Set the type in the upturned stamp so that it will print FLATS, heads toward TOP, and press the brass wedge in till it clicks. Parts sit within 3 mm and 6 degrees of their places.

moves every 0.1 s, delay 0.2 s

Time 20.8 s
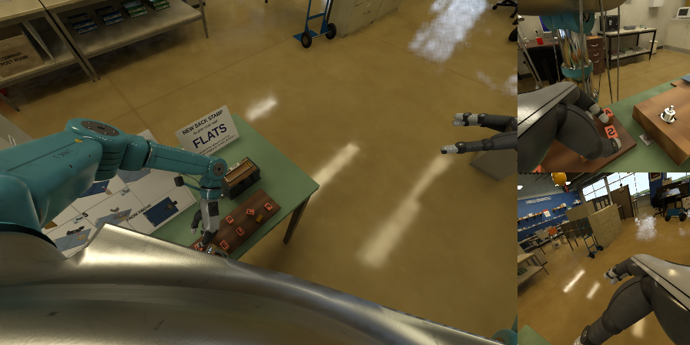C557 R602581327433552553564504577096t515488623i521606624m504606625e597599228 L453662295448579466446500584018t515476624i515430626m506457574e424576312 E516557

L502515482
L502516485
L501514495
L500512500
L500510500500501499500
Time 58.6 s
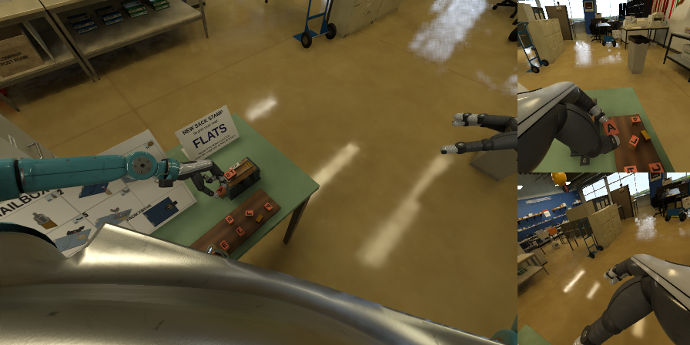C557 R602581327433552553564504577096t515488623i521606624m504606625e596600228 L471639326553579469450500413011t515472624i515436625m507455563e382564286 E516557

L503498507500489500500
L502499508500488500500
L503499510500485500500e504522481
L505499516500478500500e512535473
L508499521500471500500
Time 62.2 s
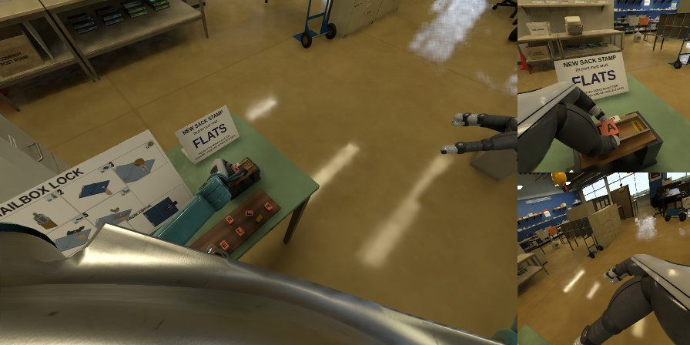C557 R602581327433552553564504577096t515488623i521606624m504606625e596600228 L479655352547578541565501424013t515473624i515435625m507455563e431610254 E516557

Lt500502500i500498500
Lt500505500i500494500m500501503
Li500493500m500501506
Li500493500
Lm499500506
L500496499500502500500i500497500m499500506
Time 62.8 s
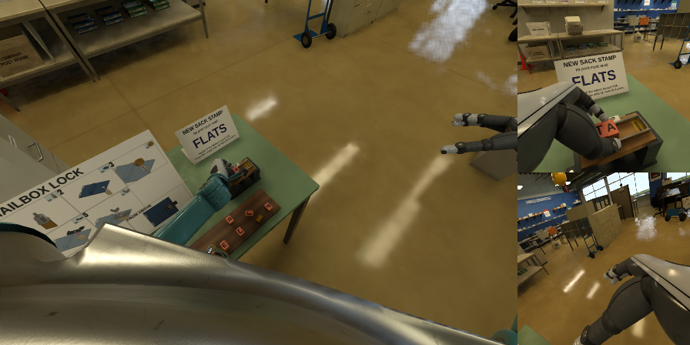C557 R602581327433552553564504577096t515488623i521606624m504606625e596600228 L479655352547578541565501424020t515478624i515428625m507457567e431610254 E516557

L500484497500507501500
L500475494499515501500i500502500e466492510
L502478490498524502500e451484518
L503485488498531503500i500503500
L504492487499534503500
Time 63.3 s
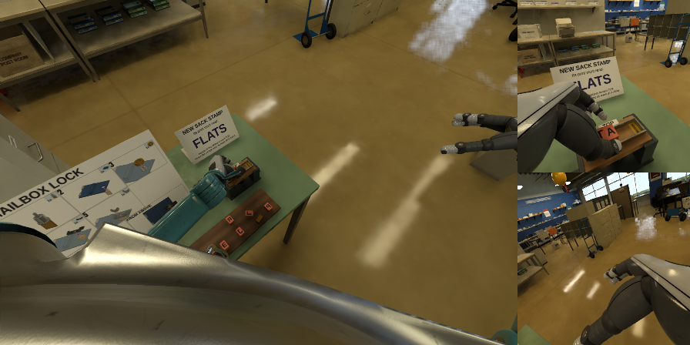C557 R602581327433552553564504577096t515488623i521606624m504606625e596599228 L480648350551579533553501415022t515479624i515426625m506457574e418606258 E516557

L504497486499535503500
L504500486499535503500
L504502487499535503500
L504504486499535503500
L504505487500533503500
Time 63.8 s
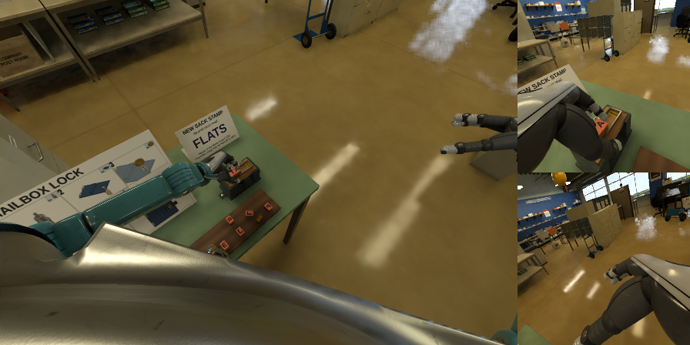C557 R602581327433552553564504577096t515488623i521606624m504606625e596600228 L483646341555583498494501400022t515479624i515427625m506457574e397590276 E516557

L503506489501529503500
L503506490501526502500
L503506490501525502500
L502507492501524502500
L504507491501523502500
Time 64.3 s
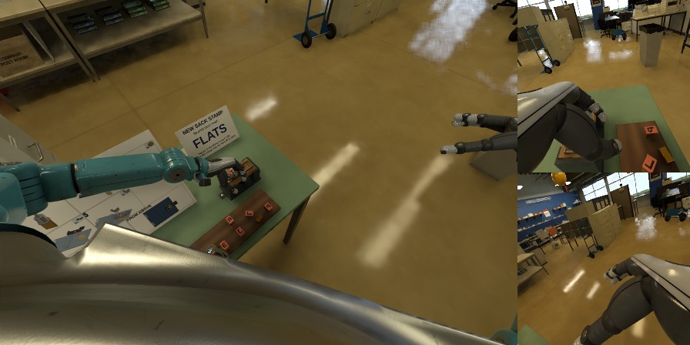C557 R602581327433552553564504577096t515488623i521606624m504606625e596600228 L484649333542586471443500418022t515479624i515427625m506457574e396573296 E516557

L506508488502526502500
L507511485503531502500
L507514484503534501500
L508517483503534501500e530513511
L507519485503531501500
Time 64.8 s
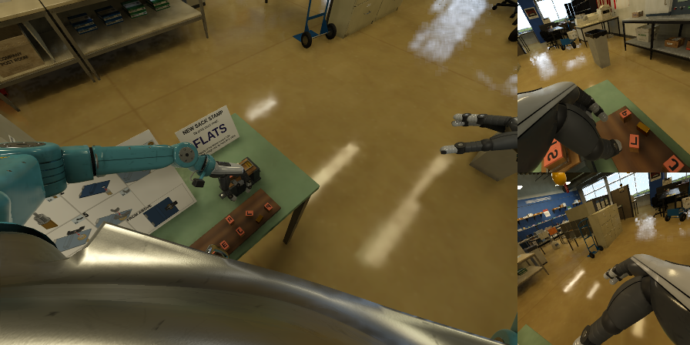C557 R602581327433552553564504577096t515488623i521606624m504606625e596600228 L486653327524588460414500449022t515479624i515427625m506457574e402576300 E516557

L505522487503526501500
L503519491502517501500
L501510496501508501500
hold
hold
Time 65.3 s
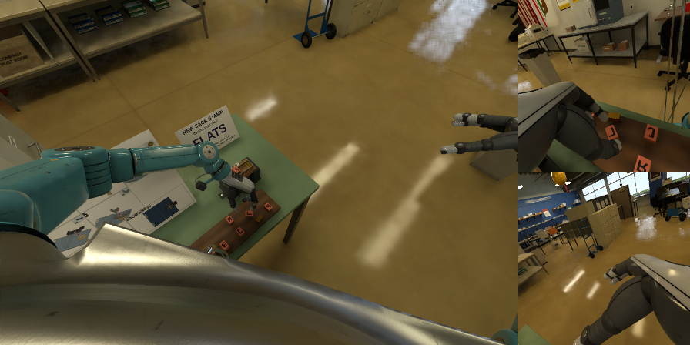C557 R602581327433552553564504577096t515488623i521606624m504606625e596600228 L488664319501590457400500498022t515479624i515427625m506457574e418583304 E516557

L508505501
L514510502
L512513501
L504513500
L500512500
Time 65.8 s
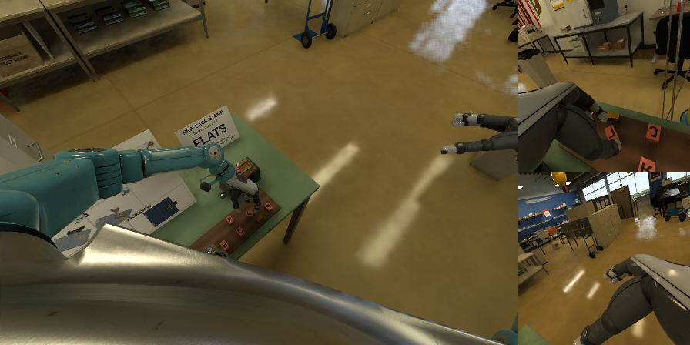C557 R602581327433552553564504577096t515488623i521606624m504606625e597600228 L491666320501591458400500498022t515479624i515427625m506457574e422584304 E516557

L500511500
L500508500
L500505500
hold
hold
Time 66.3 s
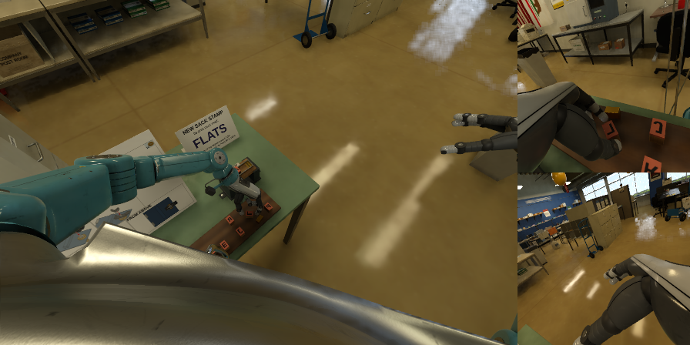C557 R602581327433552553564504577096t515488623i521606624m504606625e596600228 L492672320501591458400500498022t515479624i515427625m506457574e427588303 E516557

hold
Lt501495500i500505500
hold
Lt500495500i500505500
Lt500496500i500505500
Lt500496500i500505500
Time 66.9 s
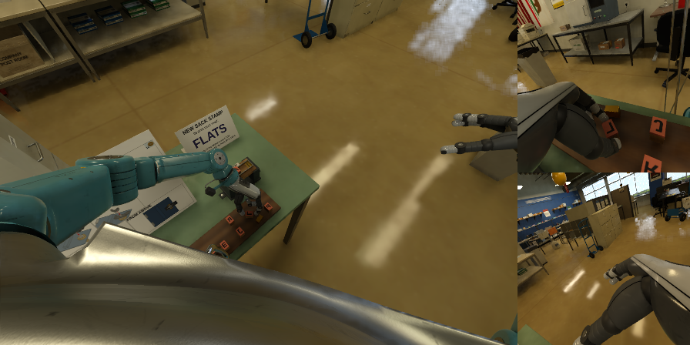C557 R602581327433552553564504577096t515488623i521606624m504606625e596600228 L492672320501591458400500498016t515475624i515431625m506457574e427588303 E516557

Lt500496500i500505500
Lt500498499i500503499
Lt501493498i501507498m500500499
Lt501488496i502512496m500500497
Lt501487496
L500492502500496500500i501512497m500500497
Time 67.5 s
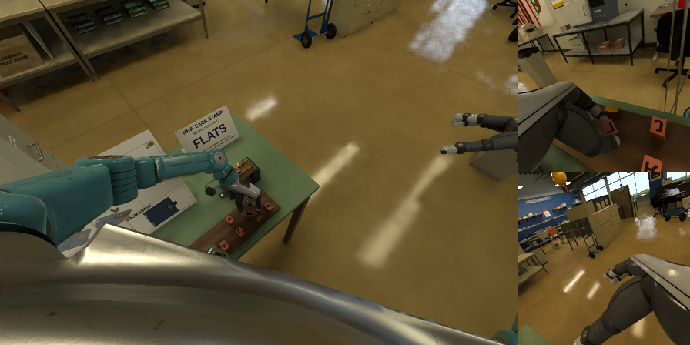C557 R602581327433552553564504577096t515488623i521606624m504606625e596600228 L492672320501591458400500498011t515472624i516435625m506457573e427588303 E516557

L498479506500489500500m500500497
L495470512501481500500m500500497e462482502
L494469516500472500500t501488497i502513496m500500497e459478500
L494472517500468499500e462478498
L494477517500468499500m500500497
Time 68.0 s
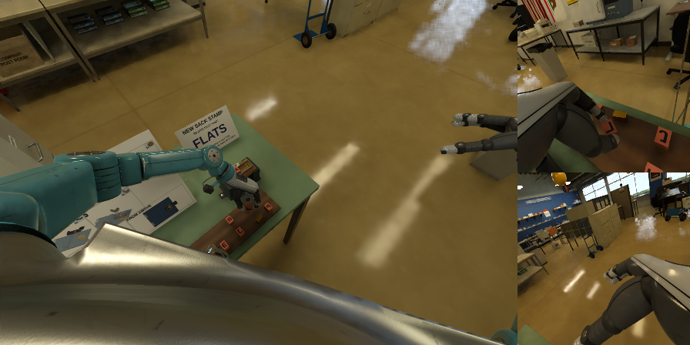C557 R602581327433552553564504577096t515488623i521606624m504606625e596600228 L491663324509591460402499478010t516471624i515435625m506456568e413581303 E516557

L495481515500470499500
L496484513499472499500m500500497e481490494
L497485511499474499500e484505483
L497487512499473499500e487518473
L495487516500470500500m500499499
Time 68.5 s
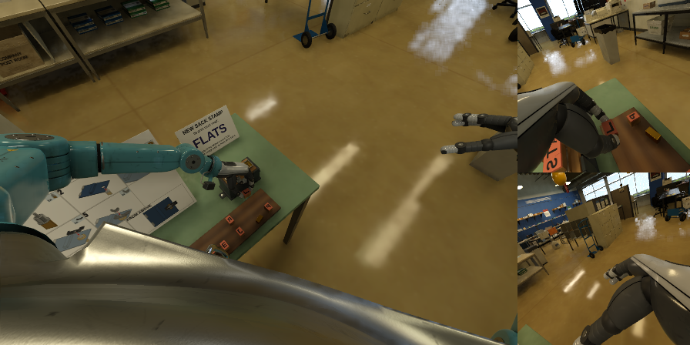C557 R602581327433552553564504577096t515488623i521606624m504606625e596599228 L489652332529591470428500430010t515471624i516436625m506456564e401574299 E516557

L494487518500466500500
L495487519501464500500
L495489519501464500500
L495491518500464500500
L496493517500464500500
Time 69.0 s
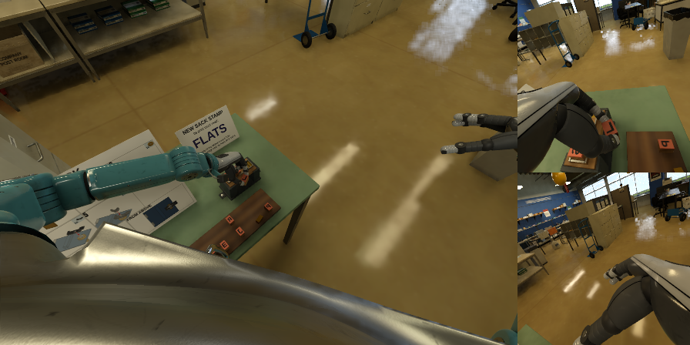C557 R602581327433552553564504577096t515488623i521606624m504606625e597600228 L487646340541590488472500404011t515471624i516436625m506455563e399585287 E516557

L497496517500465501500e533526488
L497500517500465501500e538523493
L498506517500465500500e544521495
L499514514500469500500e543518496
L500522510500477501500e535512498
